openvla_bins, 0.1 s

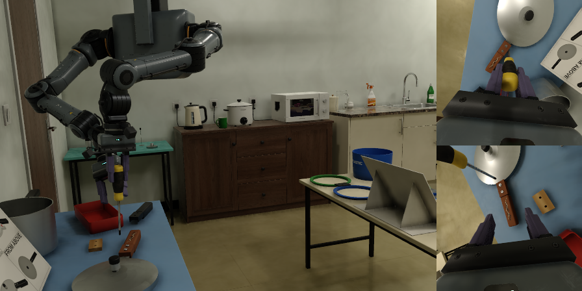R -331 161 1238, 28 89 -37, -92 35 16, 62. L -283 88 1099, 0 99 12, -88 6 -47, 29. Base. Camera 513, -4 -98 -17

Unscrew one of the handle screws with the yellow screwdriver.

139 140 133 115 120 143 168 130 130 127 132 141 129 0 128 128 128
